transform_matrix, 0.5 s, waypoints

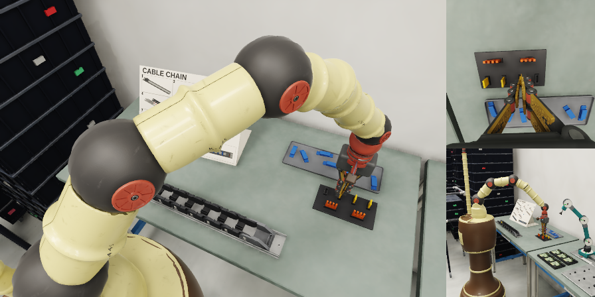R 612 -380 45, 0 1 -100, 0 100 1, 3. Base. Camera 37 -313 824, 56 35 -75, 45 -89 -8
matrix: -1.000 0.002 0.001 0.612 0.002 1.000 0.010 -0.380 -0.001 0.010 -1.000 0.045; gripper: 0.003
base: 0.000 0.000 0.000

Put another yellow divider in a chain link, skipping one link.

matrix: -0.993 -0.120 0.002 0.578 -0.120 0.993 0.006 -0.305 -0.003 0.006 -1.000 0.100; gripper: 0.000
